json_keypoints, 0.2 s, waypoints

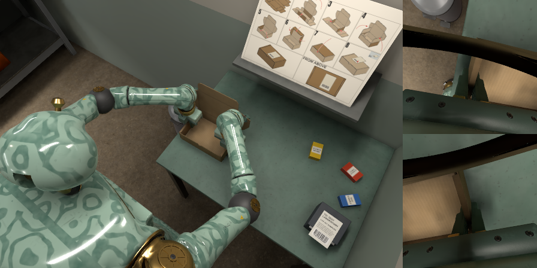R 584 -102 652, 1 1 -100, 2 -100 -1, 8. L 583 96 651, 1 1 -100, 2 -100 -1, 8. Base. Camera 195 -342 1669, 33 32 -89, 58 -81 -8
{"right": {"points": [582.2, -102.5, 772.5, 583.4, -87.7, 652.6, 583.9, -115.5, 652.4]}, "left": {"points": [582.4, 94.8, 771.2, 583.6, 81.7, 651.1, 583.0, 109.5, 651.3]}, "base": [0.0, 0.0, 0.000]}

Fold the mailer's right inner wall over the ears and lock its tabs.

{"right": {"points": [585.2, -102.9, 771.7, 584.1, -79.3, 652.1, 585.0, -122.2, 651.4]}, "left": {"points": [584.1, 95.1, 770.5, 584.2, 71.8, 650.3, 583.6, 119.5, 650.6]}}
